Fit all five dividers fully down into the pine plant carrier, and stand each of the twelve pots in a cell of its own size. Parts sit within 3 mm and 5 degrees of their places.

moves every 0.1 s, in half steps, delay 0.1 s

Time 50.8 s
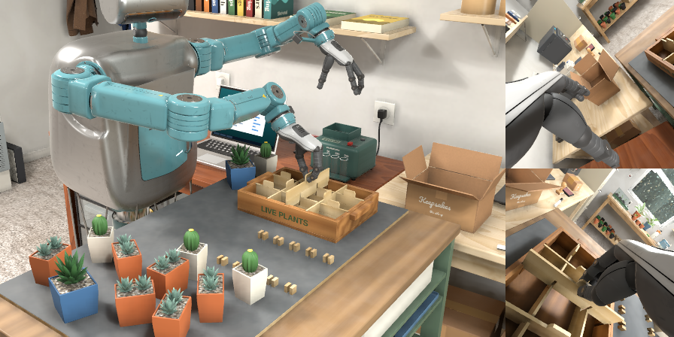C522 R539645606509599494576490436000t515538624i522552626m504554625e466595570 L565605682500600500415500553096t515512623i521394624m504394625e513584754

R500536500
R500530500
R500524500e497522503
R500514500e496518501
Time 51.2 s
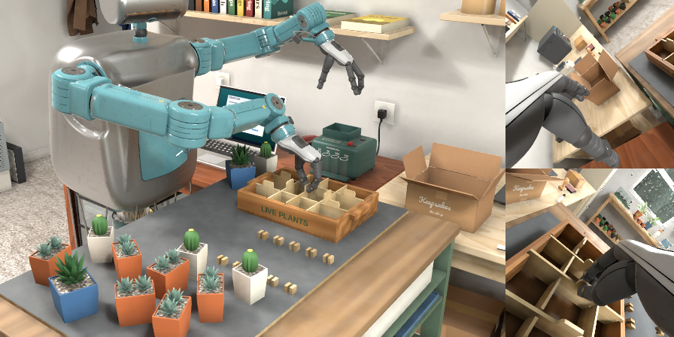C522 R539651606509599494576490436000t515538624i522552626m504554625e466599571 L565605682500600500415500553096t515512623i521394624m504394625e512584754

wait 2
R500502500
Rt501507498i499495498
Rt500502499i500498499m500499499
Rt500499500i500501500m500501500
Rt500499500i500501500m500502500
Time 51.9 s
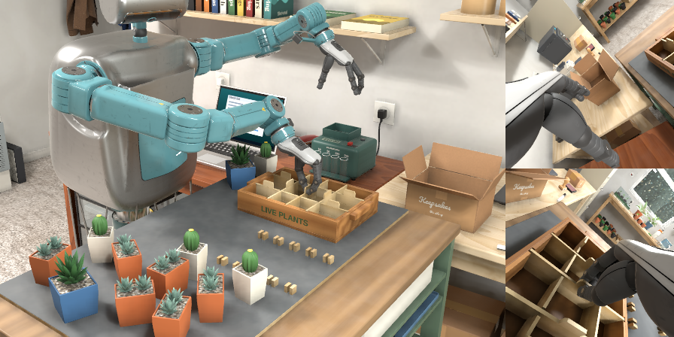C522 R539652606509599494576489436002t515537624i522553626m504554625e465600571 L565605682500600500415500553096t515512623i521394624m504394625e512584754

Rt500499500i500502500m500502500
Rt500498500i500503500m500503500
Rt500494500i500507500m500506500
Rt500495500i500507500
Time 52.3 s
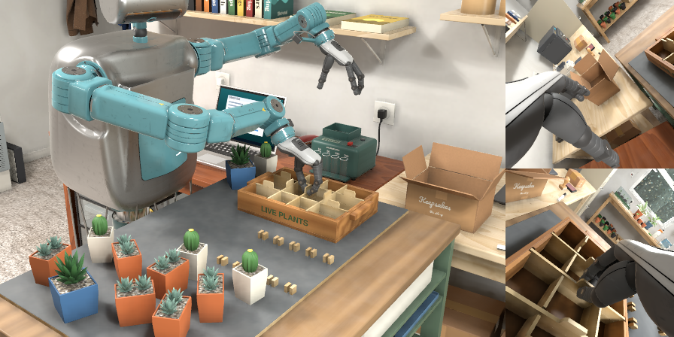C522 R539652606509599494576490436008t515534624i522557626m504558625e465600571 L565605682500600500415500553096t515512623i521394624m504394625e512584754

Rt500498500
hold
hold
hold
R500478500t500494500i499505500m500506500
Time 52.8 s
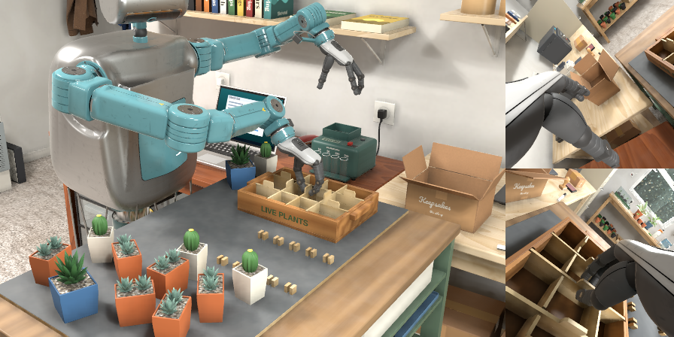C522 R539652606509599494576490436015t515532624i522562626m504561625e465600571 L565605682500600500415500553096t515512623i521394624m504394625e512584754

R499454498t500489500i499511500m500511500
R495428489500502500500t500484500i500515500m500514500
R487410479500504500500t500483500i500517500m500515500
R477400457500510500500t500482500i500517500m500517500e489444464
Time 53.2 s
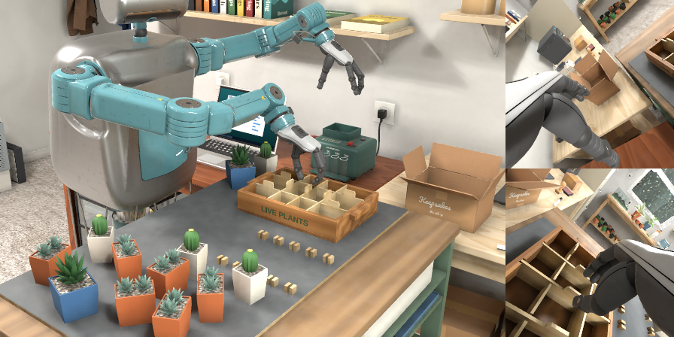C522 R538638604509599494575489435046t515517624i521578626m504577625e465594568 L565605682500600500415500553096t515512623i521394624m504394625e512584754

R466402435501516502500t500482500i500517500m500518500e479444450
R453420414501520502500t500486500i500513500m500514500e469448438
R444442398501524504500e455446428
R442464388501526504500e444444425
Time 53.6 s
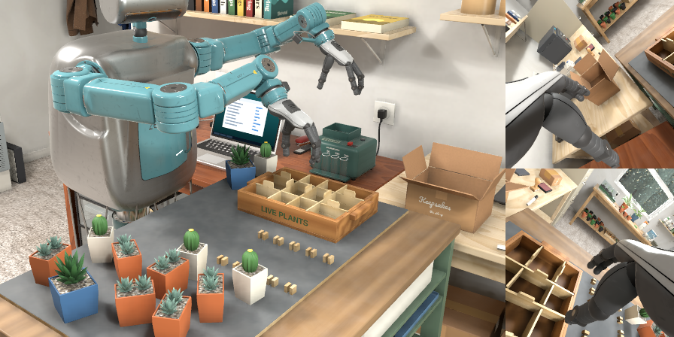C522 R528621587507600494566490425083t515498624i521596626m504595625e458582555 L565605682500600500415500553096t515512623i521394624m504394625e512584754

R439480385501528504500e436462425
R438494383503528503500e433490428
R438502383502528501500e430502433
R438510383501528502500e425508437
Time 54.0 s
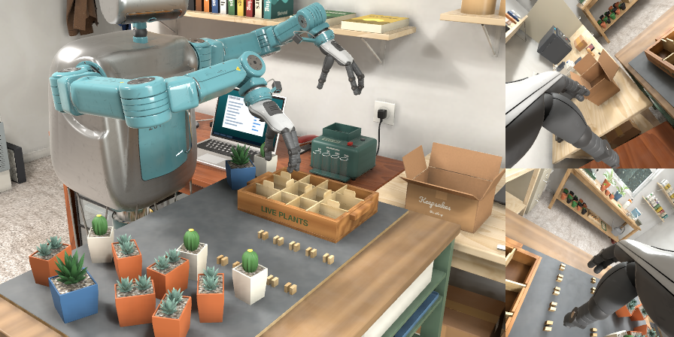C522 R515619563505600495550493414084t515497624i521596626m504596625e444578540 L565605682500600500415500553096t515512623i521394624m504394625e512584754

R438514383501526504500e425510445
R438520383503526503500e423512452
R439522385502528501500
R439526385501528502500 L500500500
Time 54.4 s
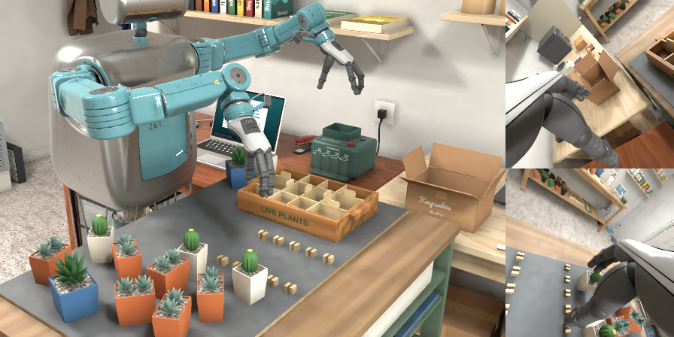C522 R501622538503600496532495405084t515497624i521596626m504596625e427581529 L565604682500600500415500553096t515512623i521394624m504394625e512584754

R439528385501526502500
R440528384502526501500e432512476
R439530385502526501500e436508481
R439530387502526501500
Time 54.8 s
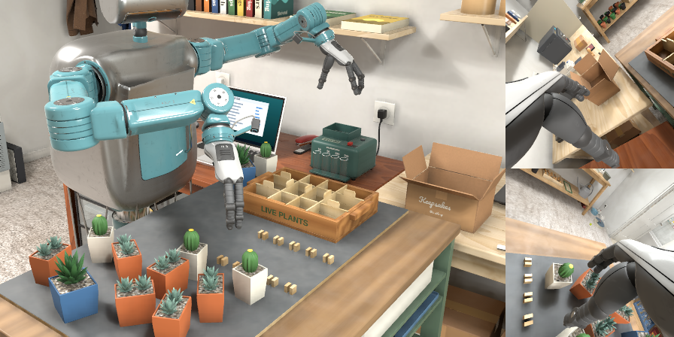C522 R488629514501600497513497401084t515497624i521596626m504596625e413584524 L565605682500600500415500553096t515512623i521394624m504394625e512584754

R439530387502526499500
R439530387500526500500
R442528388500526500500
R447524399502524499500
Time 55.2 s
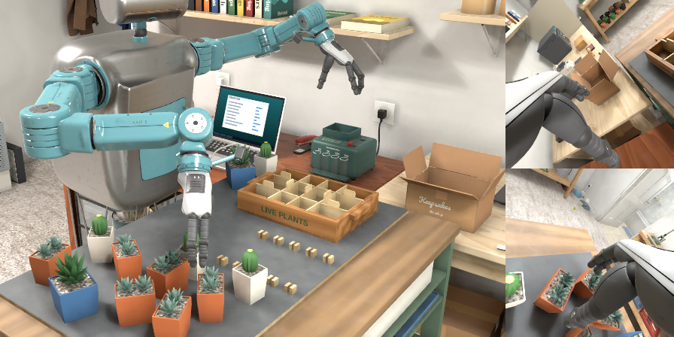C522 R475635490500600499494499400084t515497624i521596626m504596625e403587523 L565605682500600500415500553096t515512623i521394624m504394625e512584754

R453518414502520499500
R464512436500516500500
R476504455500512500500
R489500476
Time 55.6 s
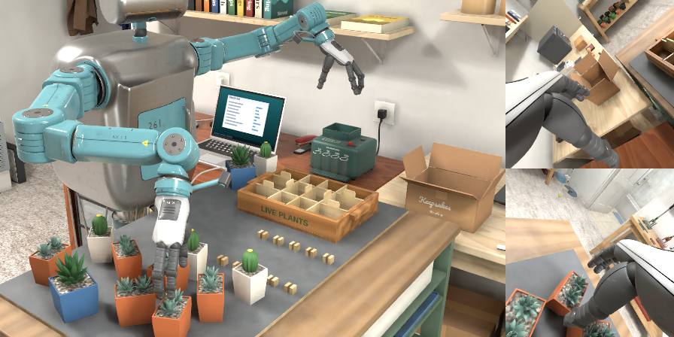C522 R467637476500600500482500402084t515497624i521596626m504596625e401588522 L565605682500600500415500553096t515512623i521394624m504394625e512584754

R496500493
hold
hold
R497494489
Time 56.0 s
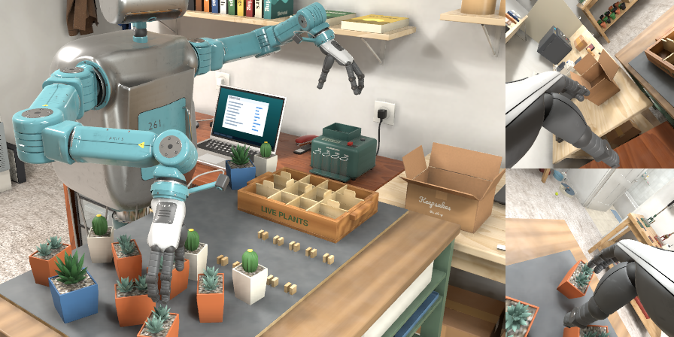C522 R466637475500600500481500402084t515497624i521596626m504596625e401588522 L565605682500600500415500553096t515512623i521394624m504394625e512584754

R492490473
R487496458498500501500
R485506450
R487510456
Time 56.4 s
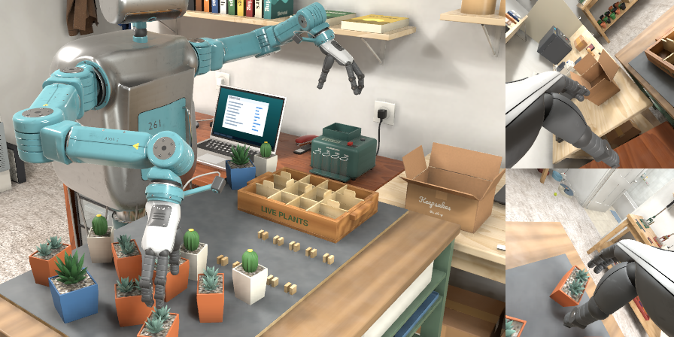C522 R464637467500600500481500402084t515497624i521596626m504596625e402588522 L565605682500600500415500553096t515512623i521394624m504394625e512584754

R490508467
R495504483
hold
hold
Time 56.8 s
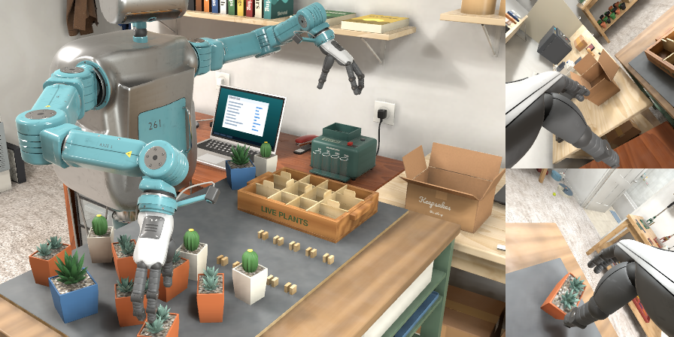C522 R463638462500600499481499402084t515497624i521596626m504596625e402589523 L565605682500600500415500553096t515512623i521394624m504394625e512584754

hold
R498520499500502500500
R497540497
R497554497e502512501
R499554498
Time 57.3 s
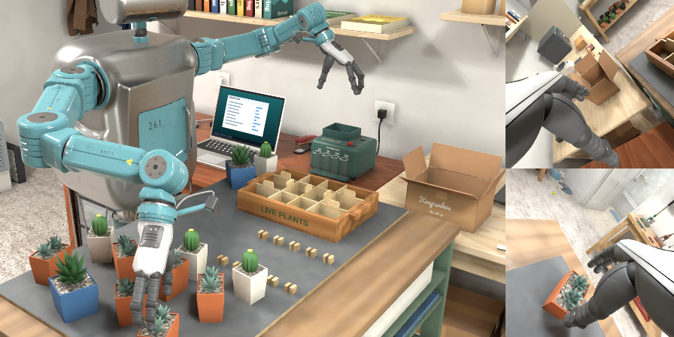C522 R462645462500600499480499402084t515497624i521596626m504596625e403591523 L565605682500600500415500553096t515512623i521394624m504394625e512584754

R500544500
R500534500
R500518500
hold
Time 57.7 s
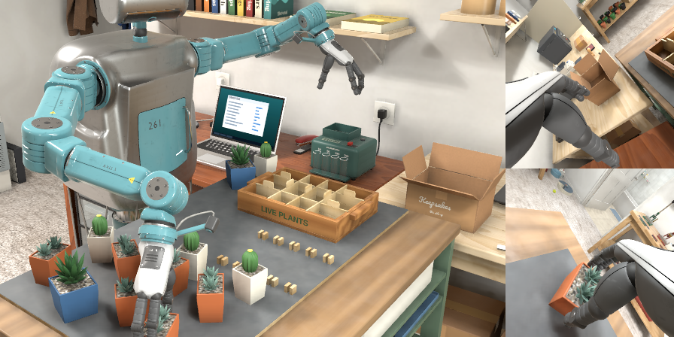C522 R462652462500600499480499402084t515497624i521596626m504596625e404593523 L565605682500600500415500553096t515512623i521394624m504394625e512584754

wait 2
Rt500503500i500499500m500497500
Rt500505500i500497500m500495500
Ri500497500m500495500
Rt500504500i500497500m500495500
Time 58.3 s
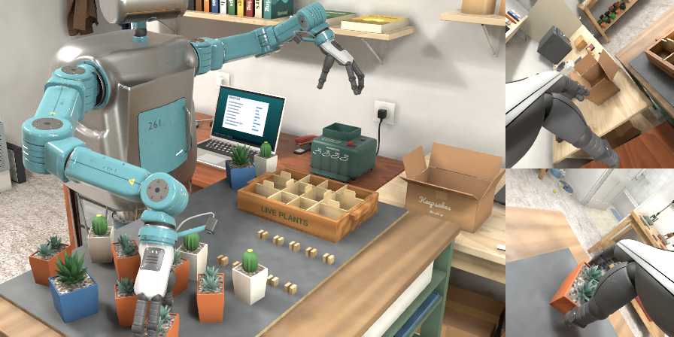C522 R462652462500600499480499402078t515501625i521594626m504592625e404593523 L565605682500600500415500553096t515512623i521394624m504394625e512584754

Rt500504500i500497500m500495500
Rt500504500i500497500m500495500
Rt500504500i500497500m500501500
Rt500499500i500497500m500501500
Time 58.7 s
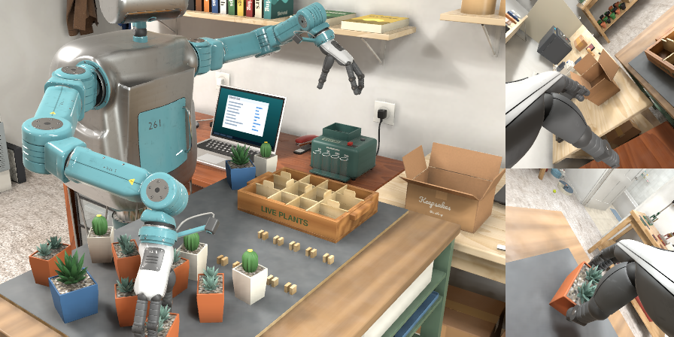C522 R462652462500600499480499402070t515504624i521590626m504589626e404593523 L565605682500600500415500553096t515512623i521394624m504394625e512584754

Ri500497500
Rt500501500i500502500
Rt500506500i500499500m500498500
Rt500512500i500495500m500496500
R500498500t500514500i500492500m500495499
R500488500
R501472502t501514499i500492500m500494499
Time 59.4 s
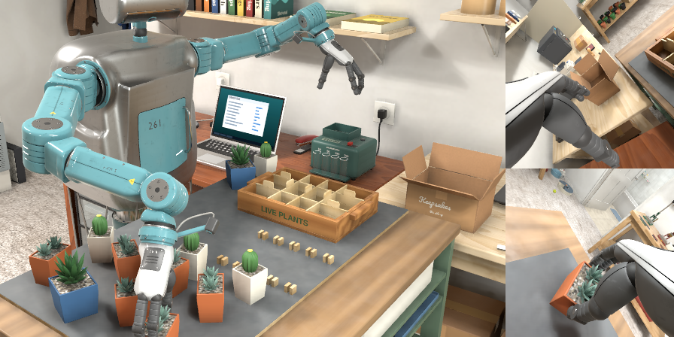C522 R462652462500600499480499402068t515506625i521589626m504589625e403593523 L565605682500600500415500553096t515512623i521394624m504394625e512584754

R502450506
R503432511500498500500
R508412527502494499500
R514398546502490499500
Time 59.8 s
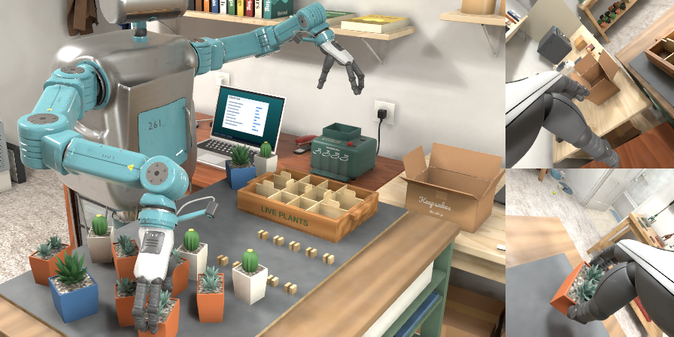C522 R463641464500600499481499402067t515506624i521589626m504589625e401589522 L565605682500600500415500553096t515512623i521394624m504394625e512584754

R522400568500484500500e485462498
R528414588501480502500e487466500
R533432605501478502500e492476500
R536448613500476500500e498484501
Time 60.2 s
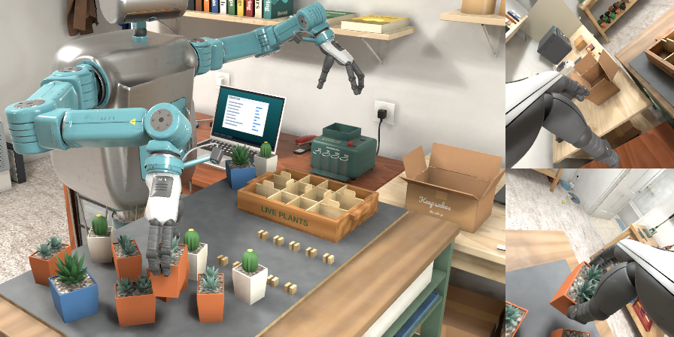C522 R468621479500600499494499400067t515506624i521589626m504589625e398582522 L565605682500600500415500553096t515512623i521394624m504394625e513584754

R537462618502474499500e509486502
R537474623502472501500e515490502
R540484626502472501500e526488503
R542492625502472499500
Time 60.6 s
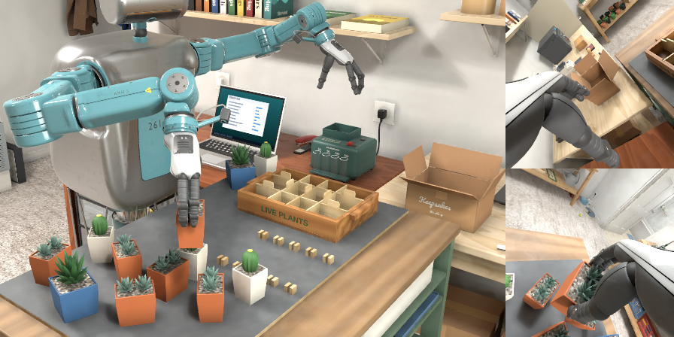C522 R475614504500600499513499401067t515506624i521589626m504589625e401580523 L565604682500600500415500553096t515512623i521394624m504394625e512584754

R542500625502474499500
R540506626502474499500
R540508626501472502500e562492513
R539510624501472502500e563478517
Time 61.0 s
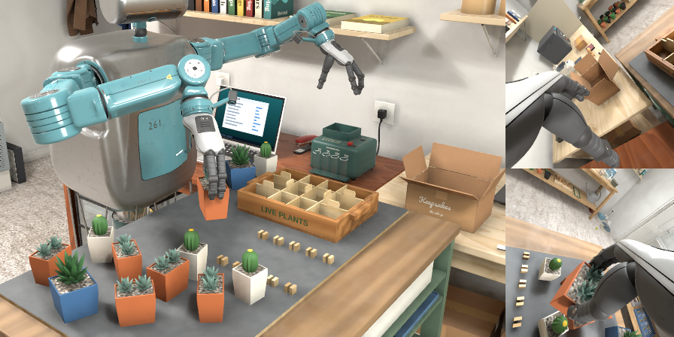C522 R484614530501600499532499405067t515506624i521589626m504589625e412579524 L565605682500600500415500553096t515512623i521394624m504394625e512584754

R539514624502472499500e568470524
R539518624502474499500e571470529
R538520622502474499500e577480535
R536524621500474500500e581494541
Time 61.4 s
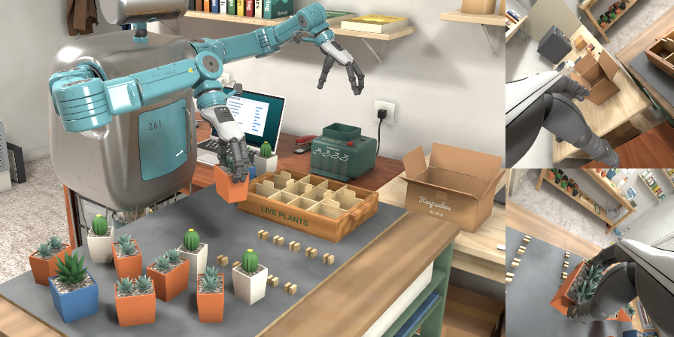C522 R493618556500600500550499413067t515506624i521589626m504589625e428573530 L565604682500600500415500553096t515512623i521394624m504394625e512584754

R536526621502472499500e584502550
R538526622502472499500e584506556
R538528620502474499500e581510561
R537530616500476500500e576512565
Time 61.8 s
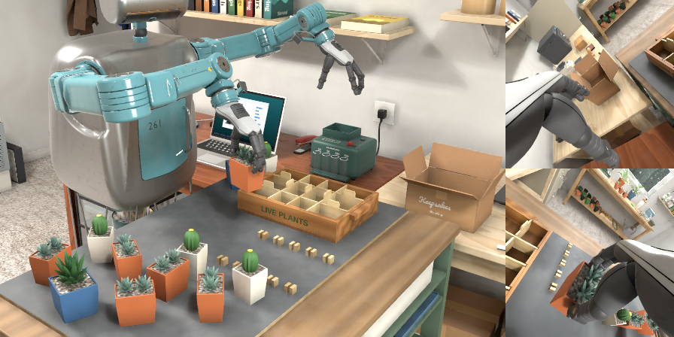C522 R501623582500600500566500425067t515506624i521589626m504589625e445574542 L565605682500600500415500553096t515512623i521394624m504394625e513584754

R533528603500478500500e562512561
R528524588502480499500e551514558
R519520565502484499500e536514544
R514516546502490499500e524510531
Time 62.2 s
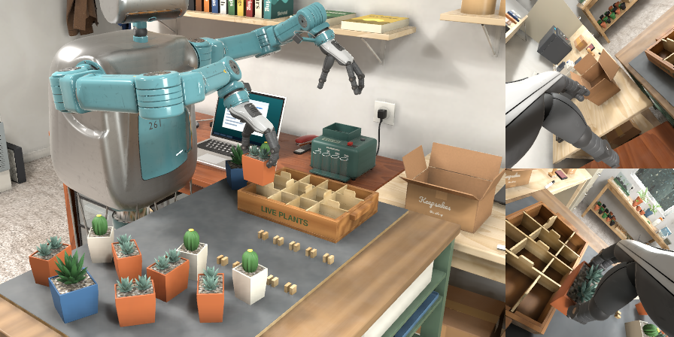C522 R507629603500600500577500436067t515506624i521589626m504589625e457577554 L565605682500600500415500552096t515512623i521394624m504394625e513584754

R507506523502494499500
R500500508
hold
hold
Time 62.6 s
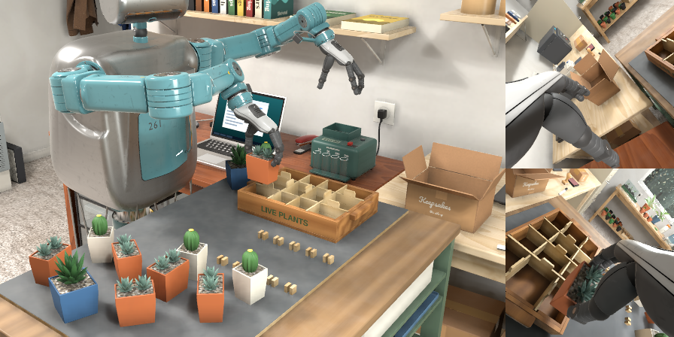C522 R509631607500600501579500439067t516506624i521589626m504589625e458578556 L565605682500600500415500553096t515512623i521394624m504394625e512584754

hold
Rt499513500m500494500
R500510500499500498500
R498530501499500496500
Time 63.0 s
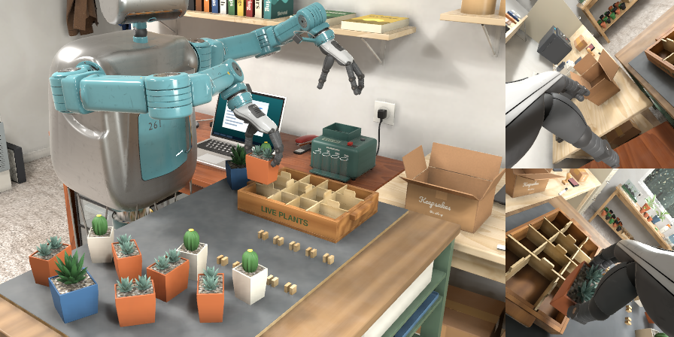C522 R509631607501600501579500439068t515506624i521588626m504589625e458578556 L565605682500600500415500553096t515512623i521394624m504394625e513584754

R499548502
R499554502
R500554500
R500550500
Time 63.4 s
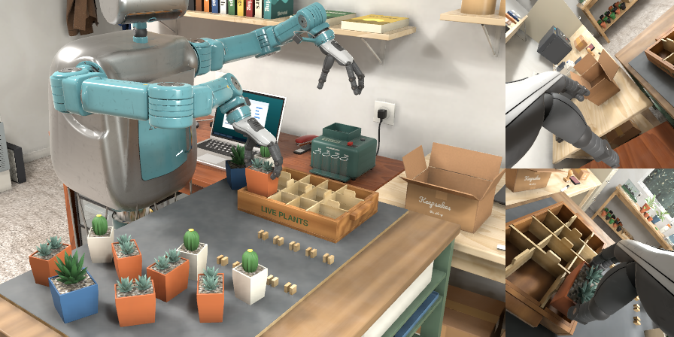C522 R509642607502600500579499439068t514506624i521588626m504589625e459585556 L565605682500600500415500553096t515512623i521394624m504394625e513584754

R500544500t501514500e504518505
R500536500
R500522500
R500510500
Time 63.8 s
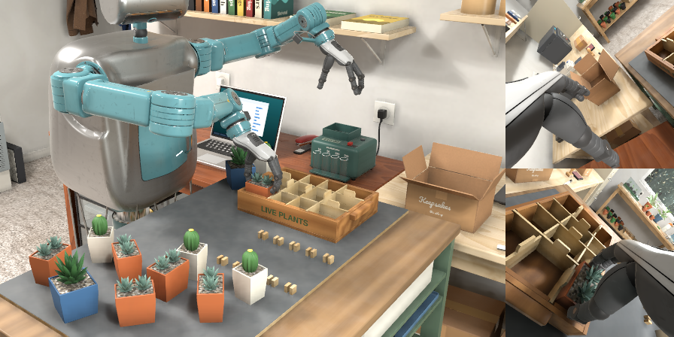C522 R509650607502600500579499439067t515506625i521588626m504589625e459588556 L565605682500600500415500553096t515512623i521394624m504394625e513584754

hold
hold
Rt501507500i500496500m500497500
Rt500499500i500499500m500499500
Ri500501500m500501500
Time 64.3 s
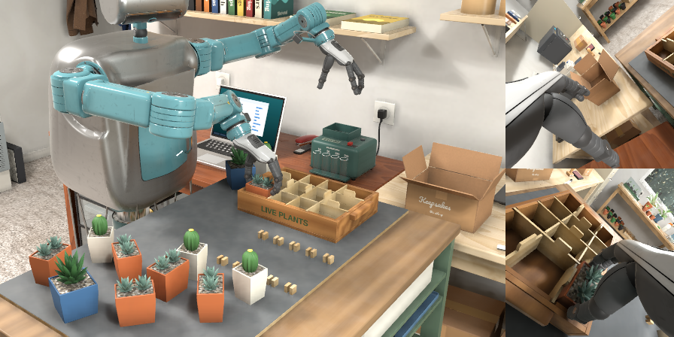C522 R509650607502600500579499439068t515506625i521589625m504589625e459588556 L565605682500600500415500553096t515512623i521394624m504394625e513584754

Rt499499500i500502500m500502500
Rt500498500i500502500m500503500
Ri500503500m500503500
Rt500498500i500502500m500502500
Rt500498500i500501500
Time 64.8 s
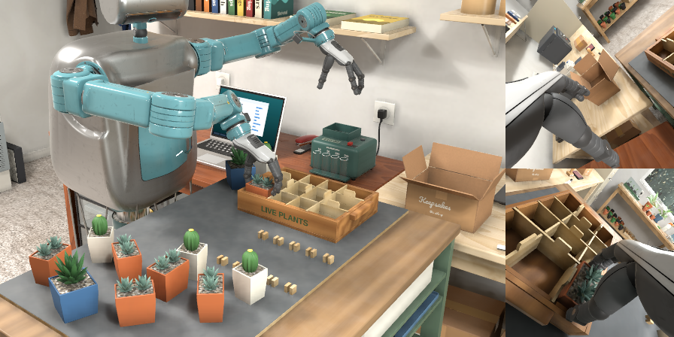C522 R509650607502600500579499439076t515502625i521593626m504593625e459588556 L565605682500600500415500553096t515512623i521394624m504394625e513584754

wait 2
R500480500t500496500i500503500m500503500
R500456500i500504500
R498428494500498500500m500503500
R494408485498496501500
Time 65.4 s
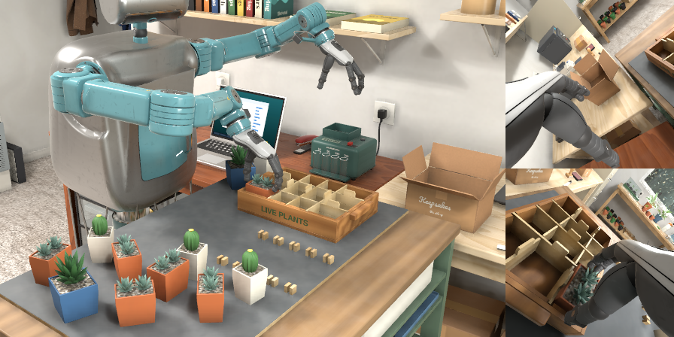C522 R509644607502600500579499439083t515498625i521596626m504595626e459584555 L565605682500600500415500553096t515512623i521394624m504394625e513584754

R481396464500492500500e463436459
R470398440500488500500
R458418414500482500500
R448446396499478502500
